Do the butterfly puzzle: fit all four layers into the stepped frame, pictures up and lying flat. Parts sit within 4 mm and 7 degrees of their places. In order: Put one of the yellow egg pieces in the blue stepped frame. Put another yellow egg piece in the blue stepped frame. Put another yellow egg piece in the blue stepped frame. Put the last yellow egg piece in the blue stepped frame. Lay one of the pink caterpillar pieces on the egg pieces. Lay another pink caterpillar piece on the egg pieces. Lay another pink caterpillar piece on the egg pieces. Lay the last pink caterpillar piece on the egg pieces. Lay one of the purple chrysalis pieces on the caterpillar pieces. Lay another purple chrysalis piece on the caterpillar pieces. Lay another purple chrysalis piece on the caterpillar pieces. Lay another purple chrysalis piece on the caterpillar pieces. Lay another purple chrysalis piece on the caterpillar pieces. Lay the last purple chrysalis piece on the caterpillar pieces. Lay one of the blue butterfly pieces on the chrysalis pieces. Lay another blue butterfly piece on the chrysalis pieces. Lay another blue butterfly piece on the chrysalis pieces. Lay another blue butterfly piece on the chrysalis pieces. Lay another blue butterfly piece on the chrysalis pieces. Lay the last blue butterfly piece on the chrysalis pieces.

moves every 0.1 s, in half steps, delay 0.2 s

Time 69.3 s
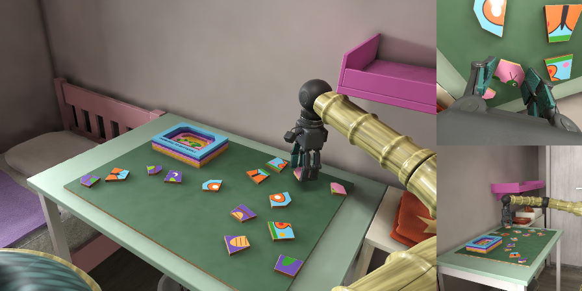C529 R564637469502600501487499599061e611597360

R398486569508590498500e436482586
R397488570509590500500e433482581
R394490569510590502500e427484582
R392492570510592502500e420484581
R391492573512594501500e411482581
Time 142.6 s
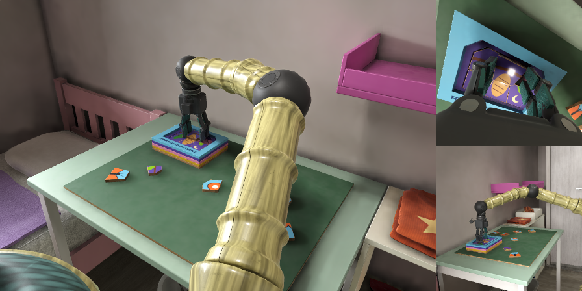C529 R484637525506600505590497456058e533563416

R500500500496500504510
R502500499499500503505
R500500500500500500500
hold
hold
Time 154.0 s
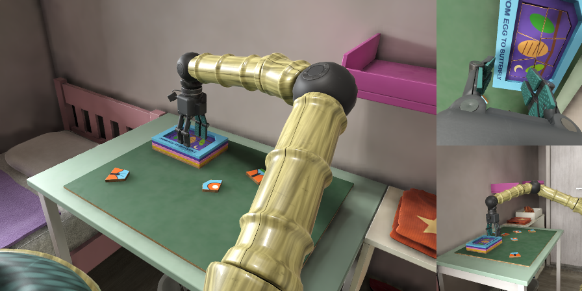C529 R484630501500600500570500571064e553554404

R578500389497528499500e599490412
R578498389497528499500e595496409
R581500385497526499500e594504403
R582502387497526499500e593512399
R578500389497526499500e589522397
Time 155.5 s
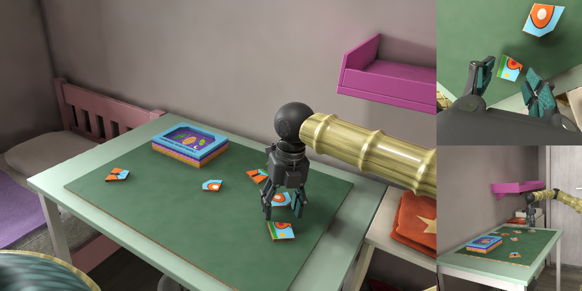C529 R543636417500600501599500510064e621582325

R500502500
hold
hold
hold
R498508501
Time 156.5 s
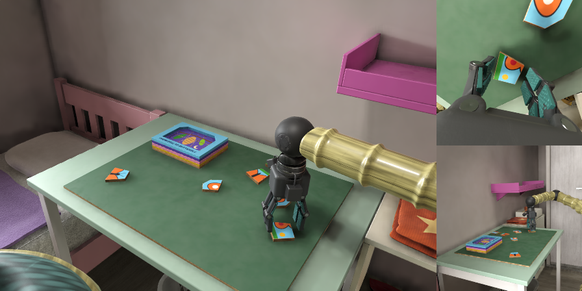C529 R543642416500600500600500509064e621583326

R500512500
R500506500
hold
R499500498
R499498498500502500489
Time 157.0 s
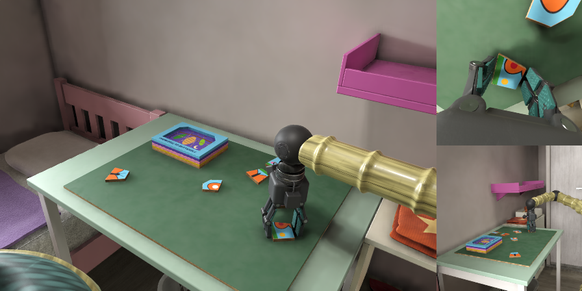C529 R543647416500600500600500509064e621584326

hold
R498500501500500500500
hold
hold
R500500500500500500496
hold
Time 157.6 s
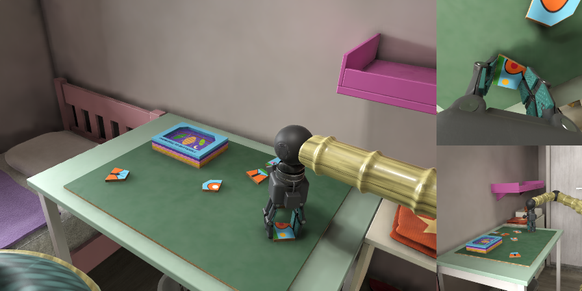C529 R543647416500600500600500509055e621584326

hold
R497488499
R496474502
R488450517500496500500
R478436536500490500500
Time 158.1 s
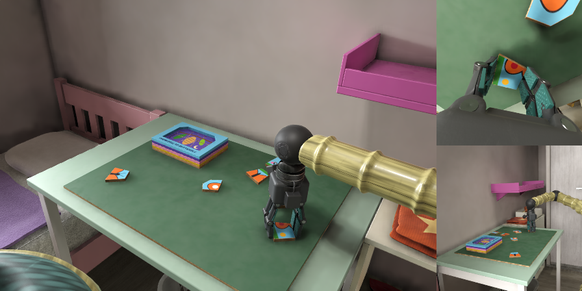C529 R543645416500600500600500509055e621583326

R458446564500482500500e460414563
R443468587498476501500e443410591
R434484605498474501500e431416607
R431492611501472502500e425432609
R429492612502470504500e425448605
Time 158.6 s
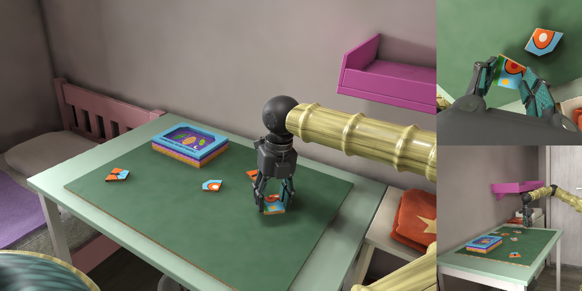C529 R533633432500600498597501523055e608561345

R428494610502470504500e421462605
R429494612501470502500e417474602
R429494612501470502500e416486601
R429494612502470504500e416496596
R429494612502470504500e414502591
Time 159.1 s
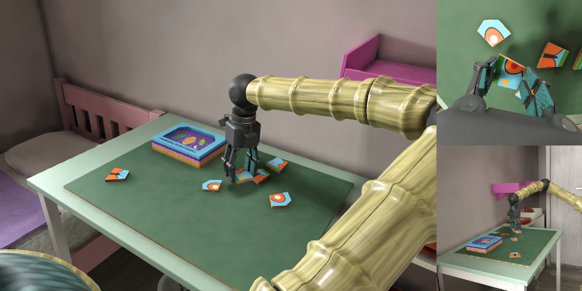C529 R514631462499600497587502549055e586551375

R431494611501470502500e410508588
R431494611503472501500e406516585
R436494608504472503500e407520578
R440496600502474504500e411526572
R453502580501480502500e427524555
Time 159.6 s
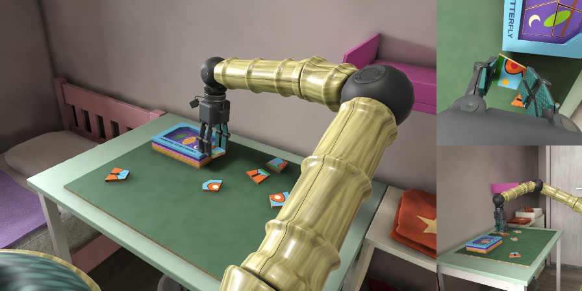C529 R497629490498600496572504569055e566553394

R467510555503486501500e449520537
R485514528503492501500e478516518
R496516509e495510507
Re501504502
R500504500
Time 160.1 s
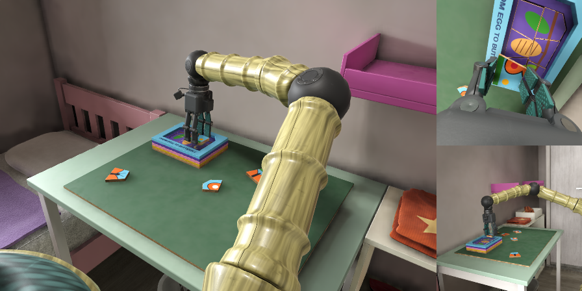C529 R486630508497600496560505580055e548559408

R500500500
hold
R502500499
hold
hold
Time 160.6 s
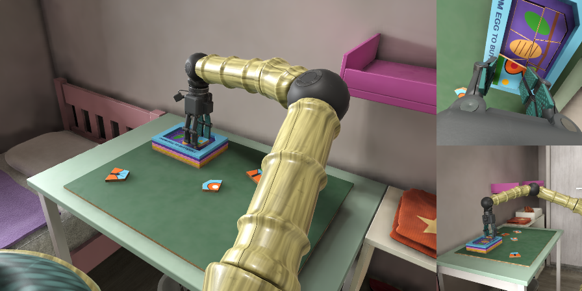C529 R486632508497600496559505580055e548559408

hold
R500504500
R500510500
R500516500
R500516500
R499510498
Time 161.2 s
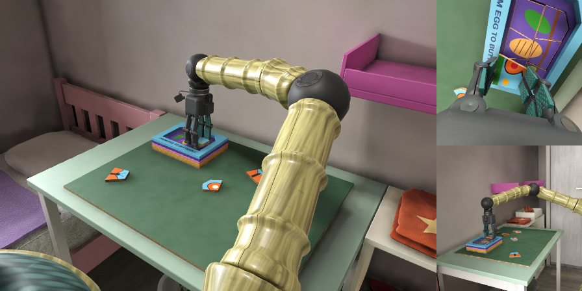C529 R487633508497600496559505580055e549560408

R499506498497500499500
hold
R499502498498500501500
R501500497
R501500497498500501510
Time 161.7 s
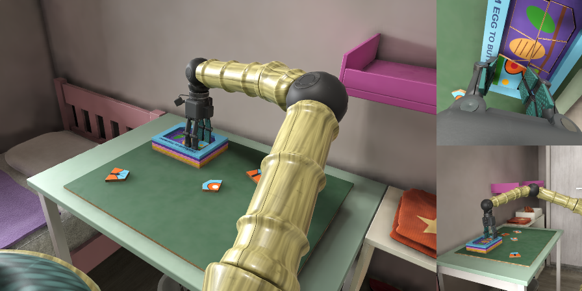C529 R486636508497600495559506580055e548561409

R501500497498500501505
R499500498500500500500
hold
hold
R500498500
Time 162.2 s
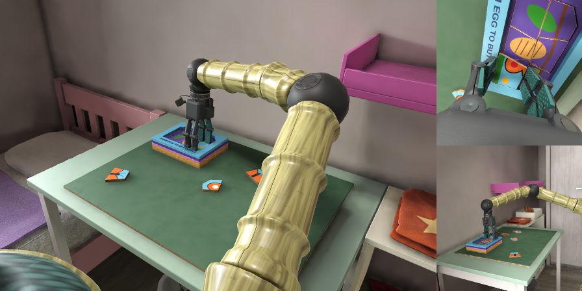C529 R487636508496600494560507580060e549561409

R498498501
hold
R497500499
hold
hold
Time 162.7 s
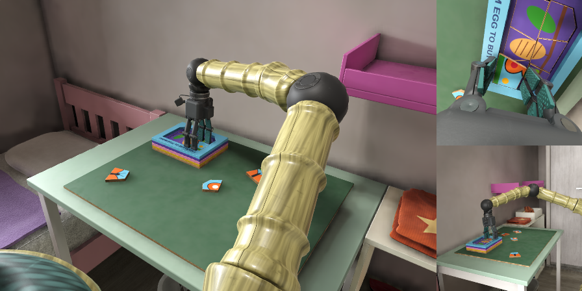C529 R486636508496600494560507580060e548561409

R504498498
hold
hold
hold
R500488500500502500500
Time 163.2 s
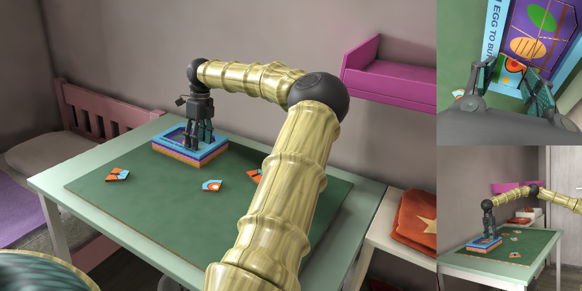C529 R487636508496600494560507580060e549561409

R504476498500506500508e503494496
R511476495499522498500e509490491
R521486487498542496500e513484487
R533494481499568494500e522476478
R543500474499590494500e528470470
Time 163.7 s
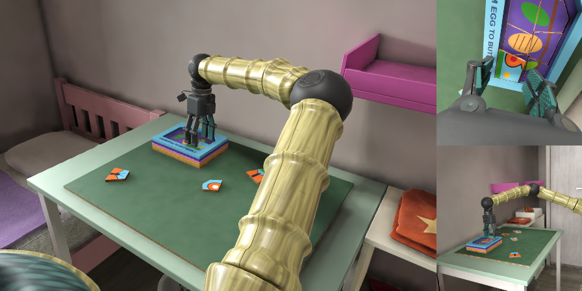C529 R489632506496600494572507569068e550558407

R547502469499602494500e529464465
R549502469497606495500e527462464
R552502469497608495500e527464464
R554502468499608494500e524464463
R554504468499608494500e520462463
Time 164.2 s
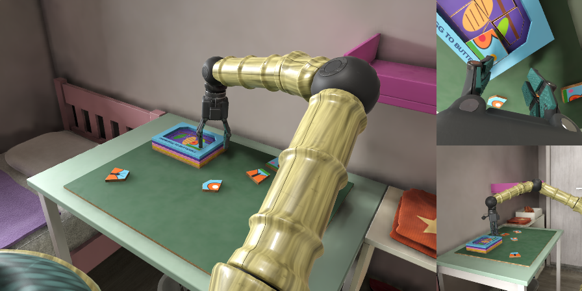C529 R501632500497600496600503493068e557551399

R551502468499608494500e515462463
R551502468499608494500e511460463
R552502469500608496500e506458463
R550502470500608496500e503458465
R549504469498608496500e498460465
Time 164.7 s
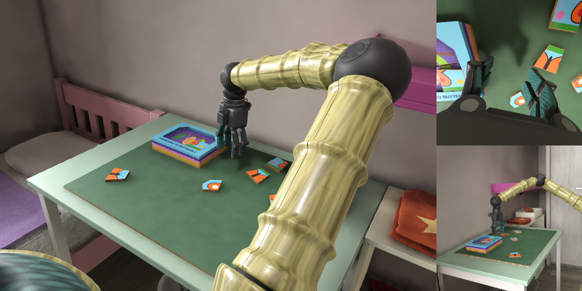C529 R515634491499600498546499411068e562541389

R549504469501608497500e494456465
R552502469501608497500e490456467
R550500470501604497500e485456470
R545504473501596497500e478458475
R534508478499574498500e457456486
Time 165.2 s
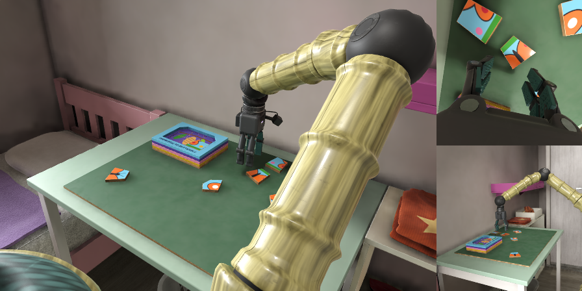C529 R529635483499600499449499414068e562529379

R523512484499550498500e441458498
R510514493501526497500e447472506
R504516498e467488510
Re484498508
R500504500
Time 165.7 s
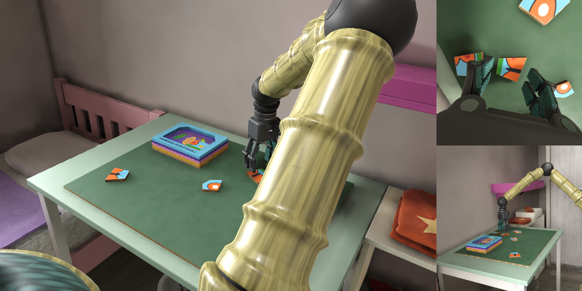C529 R536638478500600501413500450068e551519376

R497498499500500500500
R496498500
hold
hold
hold
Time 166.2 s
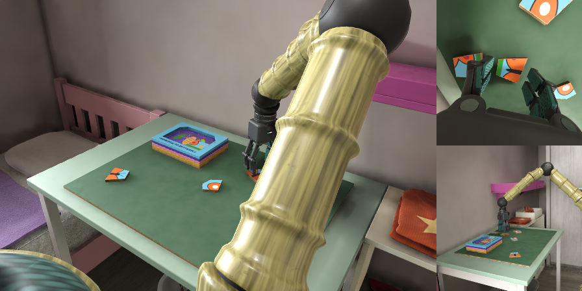C529 R536639478500600500413500450068e549518377

R499506498e491500505
R497516499e482498509
R499524498e473496514
R499526498e466496517
R499524498e470498515
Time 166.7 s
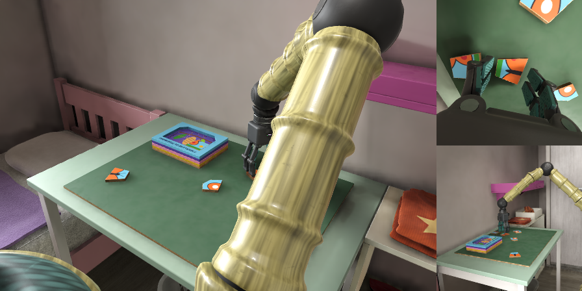C529 R536642478500600500413500450068e545518379

R500518500e478500514
R500512500e488502508
Re496502504
R499502498
R499500498500500500488
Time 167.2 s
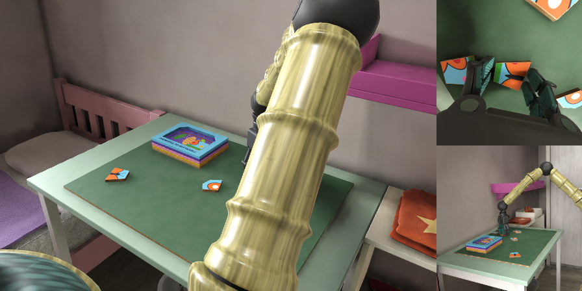C529 R536646478500600500413500450068e541518381

R498500501
hold
R500500500
hold
R501500497500500500496
hold
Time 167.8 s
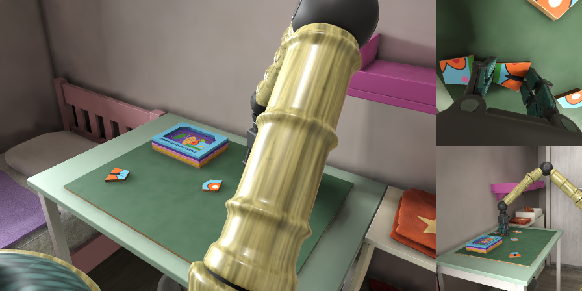C529 R536647478500600500413500450059e541518382

hold
hold
hold
R498500501
hold
R496500502
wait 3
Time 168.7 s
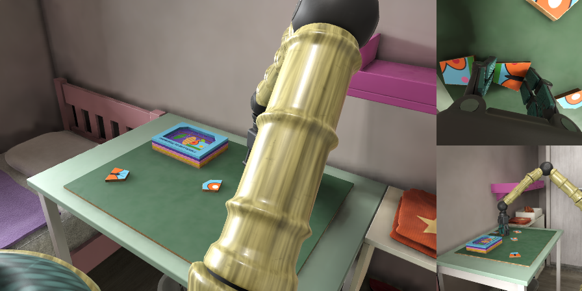C529 R536647478500600500413500450059e540518382

R497490499
R496476502500498500500
R491448505500486500500
R481426512500468500500e513486478
R464422523498440501500e524498486
R449438532498416501500e526516503
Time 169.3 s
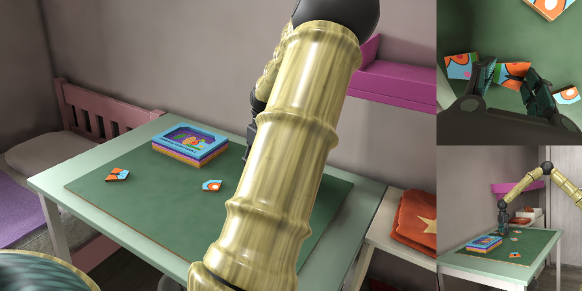C529 R535641479500600500416500446059e540516380

R439466540499402503500e525532519
R435488540499394503500e523542533
R435498540499392503500e520548539
R435500540499392503500e514550542
R433500541500392504500e508552543
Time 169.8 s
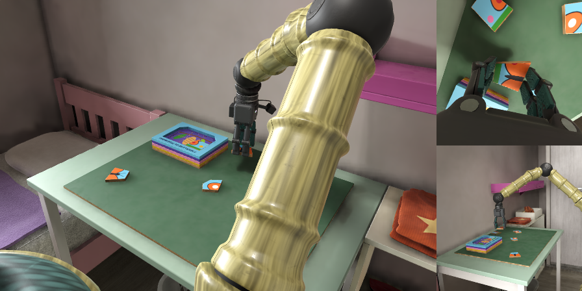C529 R521628487500600499478499403059e546521382

R433500541500392504500e502552544
R435502540502392504500e496550545
R435502540503390505500e489550546
R435500540501390506500e482550545
R433500541500392504500e474550547
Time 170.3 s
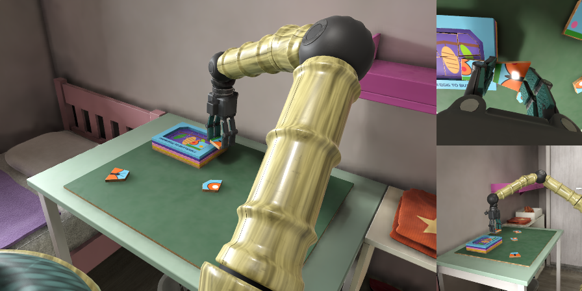C529 R504628499499600498571499430059e547535394

R433500541502392504500e469548545
R435502540503392505500e467548541
R438500538503396505500e464546540
R444502535503404505500e463542537
R453506526502424504500e469534527
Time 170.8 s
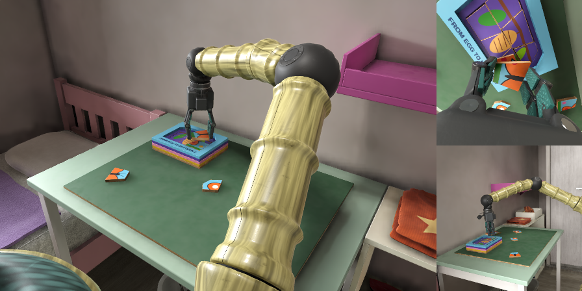C529 R486628510498600496597503525059e540548406

R466512517502448504500
R482516509501474502500
R495518503501490502500
R500512500
hold
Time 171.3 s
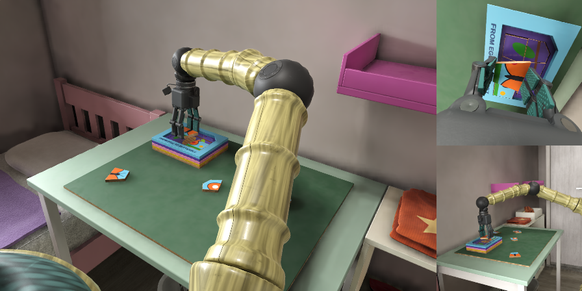C529 R476630516497600496565505576059e532557413

hold
hold
R502500499
hold
hold
hold
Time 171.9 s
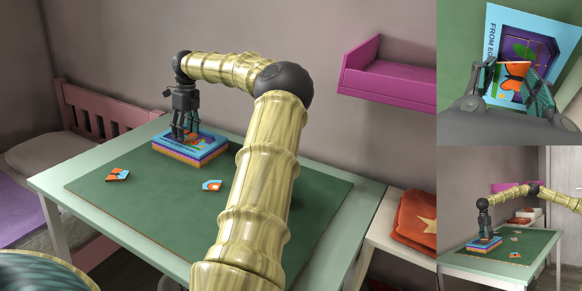C529 R476632516497600496564505576059e533558414

R500504500497500499500
R501510502496500500500
R499516503496500502500
R499516503
R500510500
R499506498
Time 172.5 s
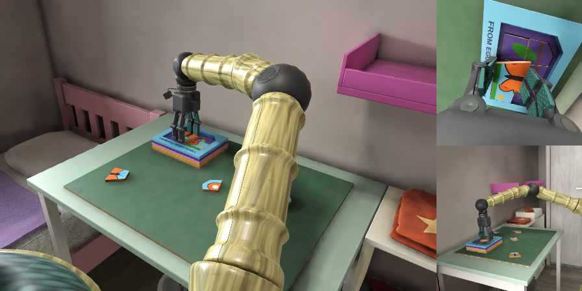C529 R476634517496600494564507576059e532560415

R501504497
R501502497
R501500497
R499500498500500500510
R499500498498500501505
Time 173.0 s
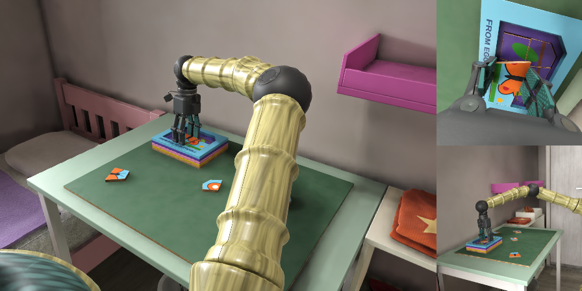C529 R476636516496600494564507576059e532560415

hold
hold
hold
hold
R501486497502502499500
R503474492501508497508
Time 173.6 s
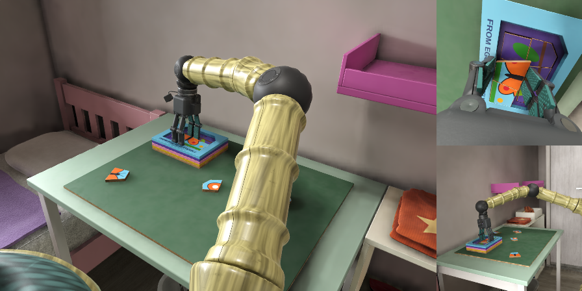C529 R476636516496600493564508576064e532560415

R505470470500530496500e520470478
R508478445502554495500
R511486425504572494500
R512486413505582493500e541422439
R510490414504580494500e533428441
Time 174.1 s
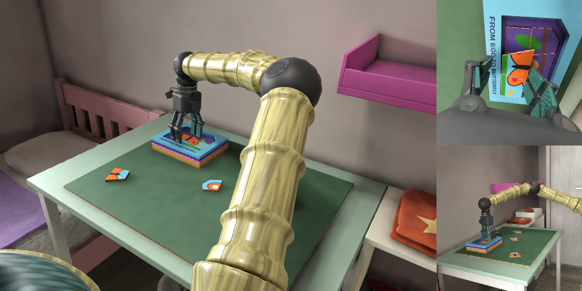C529 R478631508497600496584505555072e539549407

R512492427503568496500e524440450
R511496452501548497500e513460464
R504498478501524497500e504482485
Re501496497
hold
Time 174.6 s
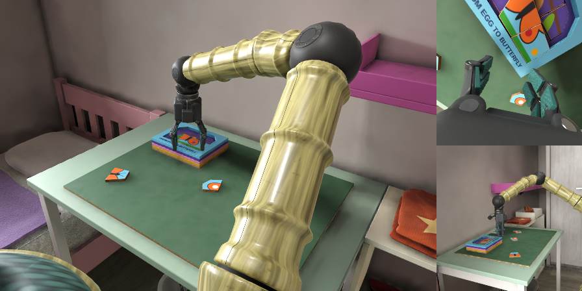C529 R481629490500600501600500498072e545535395

R500500500
hold
hold
R500500500500502500500
R504500500500506500500
R523500502500522500500
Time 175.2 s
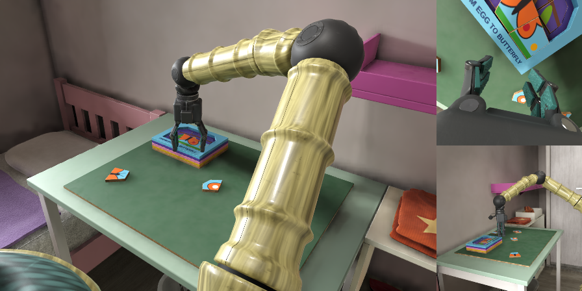C529 R481629490501600500600499497072e545535395

R547500503500544500500
R574502505500572500500e518484478
R598502507500594500500e522482473
R612502509500606500500e519480470
R615502509500610500500e513480473
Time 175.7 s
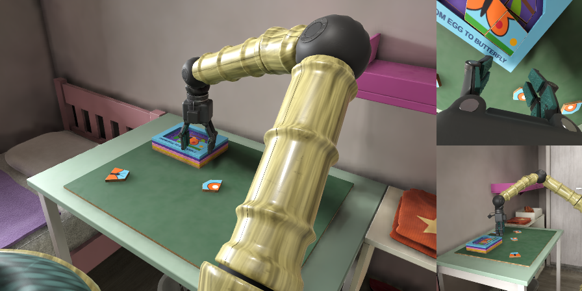C529 R490630490500600500594500465072e547533393

R613502510499610498500e509480478
R616502508499610498500e506482481
R615504507501610497500e504484485
R614502508501610497500e499488489
R609502508499606498500e494492496
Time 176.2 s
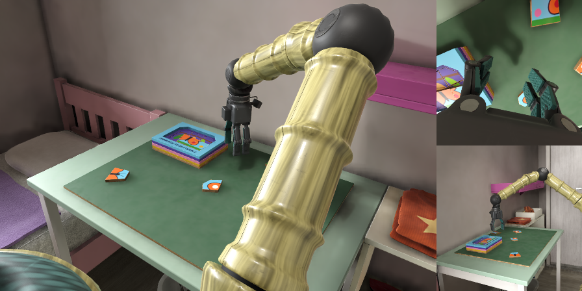C529 R525631493499600500508500400072e551527385

R603508509499600498500e492498502
R580524507501578497500e494506510
R554536504501552497500
R525534501499526498500
R507522501500510500500
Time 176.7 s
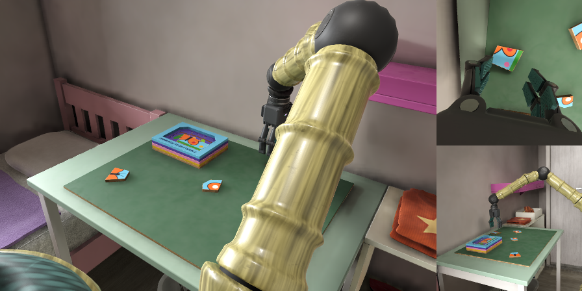C529 R551635495500600500429499429072e551528386

R500510500
hold
hold
hold
R496500500
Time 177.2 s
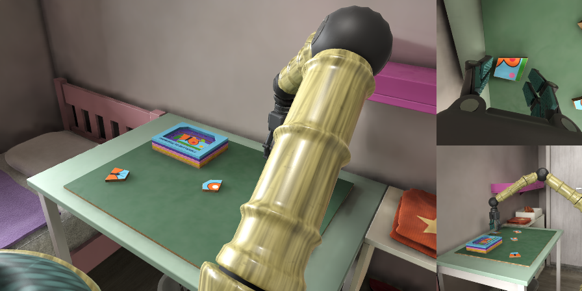C529 R553639495499600500424499436072e551529387

hold
hold
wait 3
R501504497
R503512496
R503522496
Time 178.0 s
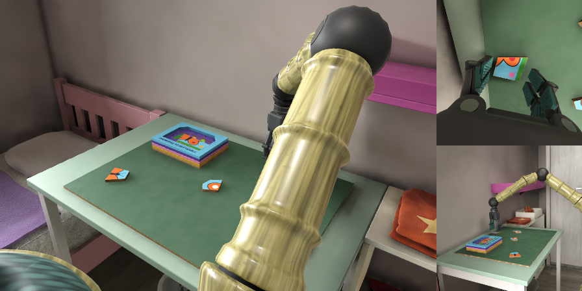C529 R553639495500600500424499435072e550529387

R501526497501500497500
R499522498
R499516498
R500510500
R500506500
